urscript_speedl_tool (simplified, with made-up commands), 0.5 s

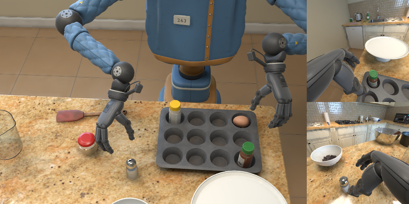R -139 985 704, 32 84 -45, -81 0 -58, 64, tips 17 6 124, 27 86 125, 6 87 125, -16 87 121. L 313 928 757, -39 88 -27, -55 2 84, 69, tips 17 -4 124, 27 -90 125, 6 -89 125, -16 -90 121. Camera 2033, -2 75 66, 100 3 0

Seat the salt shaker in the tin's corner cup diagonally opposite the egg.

right: speedl(in_tool([0.004, -0.002, 0.050, 0.00, 0.00, 0.00]), a=5)
right: rq_move(108)
right: set_thumb([0.000, 0.009, 0.000])
right: set_index([0.000, -0.008, 0.000])
right: set_middle([0.000, -0.009, 0.000])
right: set_ring([0.000, -0.010, 0.000])
left: speedl(in_tool([0.000, 0.000, 0.000, 0.00, 0.00, 0.00]), a=5)
left: rq_move(71)
left: set_thumb([0.000, 0.000, 0.000])
left: set_index([0.000, 0.000, 0.000])
left: set_middle([0.000, 0.000, 0.000])
left: set_ring([0.000, 0.000, 0.000])
